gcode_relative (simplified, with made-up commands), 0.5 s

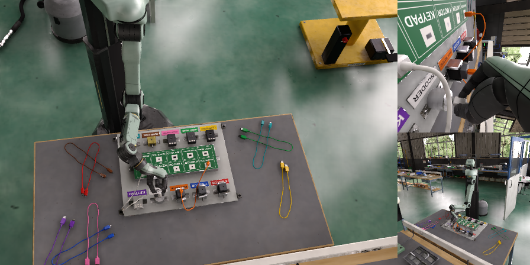R 630 -251 883, 66 -34 -67, 49 87 4, 5, tips 20 38 149, 21 70 150, 8 54 76, -14 51 68. Base. Camera 1191 -662 2754, -33 36 -87, 63 77 8

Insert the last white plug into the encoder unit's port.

G91 G1 X-2.7 Y-0.9 Z0.3 A0.0 B0.0 C0.0 S0.0
M100 (thumb) -0.4 -1.8 0.6
M100 (index) -0.4 2.1 0.6
